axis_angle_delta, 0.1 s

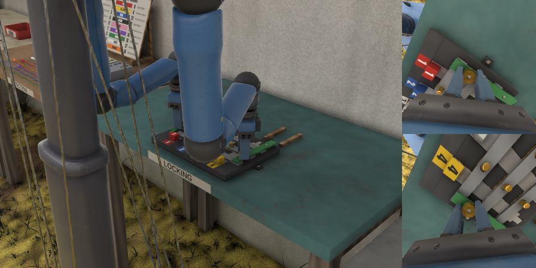R 408 -70 50, 0 0 -100, 65 76 0, 27. L 408 225 50, 0 0 -100, 90 44 0, 27. Base. Camera -595 -938 769, 62 65 -44, 73 -69 0

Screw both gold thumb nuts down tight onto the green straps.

right position: 0.1 0.1 0.0; rotation: 0.00 0.00 -1.00 27.0; gripper: 0.0
left position: 0.1 -0.1 0.0; rotation: 0.00 0.00 -1.00 26.5; gripper: 0.0
